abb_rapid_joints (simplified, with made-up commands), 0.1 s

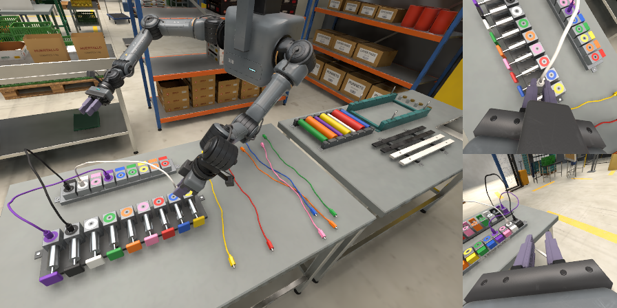R joints 87 63 -118 90 11 0 -92, 689 -324 169, 84 44 -33, 47 -89 0, 24. L joints 42 -7 24 84 29 -113 -96, 636 285 161, 32 -46 -83, -82 -58 1, 14. Torso joints 447. Base. Camera 850 669 678, -56 -51 -65, -71 70 7
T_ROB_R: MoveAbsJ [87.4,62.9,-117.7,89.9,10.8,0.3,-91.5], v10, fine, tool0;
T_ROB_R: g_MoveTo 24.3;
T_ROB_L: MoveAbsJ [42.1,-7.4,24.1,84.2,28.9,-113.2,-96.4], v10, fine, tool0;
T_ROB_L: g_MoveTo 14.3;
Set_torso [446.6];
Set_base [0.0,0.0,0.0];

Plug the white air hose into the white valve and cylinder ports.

T_ROB_R: MoveAbsJ [87.4,62.8,-117.7,89.8,10.8,0.3,-91.5], v10, fine, tool0;
T_ROB_L: MoveAbsJ [42.9,-5.9,20.2,80.2,32.5,-106.3,-87.6], v200, fine, tool0;
T_ROB_L: g_MoveTo 0.4;
